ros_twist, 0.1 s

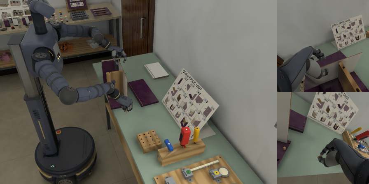R 552 -302 948, 0 -1 -100, 99 -13 0, 0, tips 15 36 124, 16 57 125, 6 44 73, -10 40 65, -21 39 58. L 537 19 1123, 18 -40 -90, -98 -18 -12, 34, tips 15 -22 124, 24 -71 125, 6 -71 125, -10 -40 66, -22 -40 59. Base. Camera 476 -1526 2086, 10 77 -63, 99 -12 1

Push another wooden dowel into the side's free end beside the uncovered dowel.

right_twist: {linear: {x: -0.118, y: 0.201, z: -0.022}, angular: {x: -0.04, y: -0.05, z: 0.27}}
right_gripper: {position: 0.001}
right_thumb: {thumb_x: 0.000, thumb_y: 0.000, thumb_z: 0.000}
right_index: {index_x: 0.000, index_y: 0.000, index_z: 0.000}
right_middle: {middle_x: 0.000, middle_y: 0.000, middle_z: 0.000}
right_ring: {ring_x: 0.000, ring_y: 0.000, ring_z: 0.000}
right_little: {little_x: 0.000, little_y: 0.000, little_z: 0.000}
left_twist: {linear: {x: 0.000, y: 0.000, z: 0.000}, angular: {x: 0.00, y: 0.00, z: 0.00}}
left_gripper: {position: 0.034}
left_thumb: {thumb_x: 0.000, thumb_y: 0.000, thumb_z: 0.000}
left_index: {index_x: 0.000, index_y: 0.000, index_z: 0.000}
left_middle: {middle_x: 0.000, middle_y: 0.000, middle_z: 0.000}
left_ring: {ring_x: 0.000, ring_y: 0.000, ring_z: 0.000}
left_little: {little_x: 0.000, little_y: 0.000, little_z: 0.000}
cmd_vel: {linear: {x: 0.000, y: 0.000}, angular: {z: 0.00}}
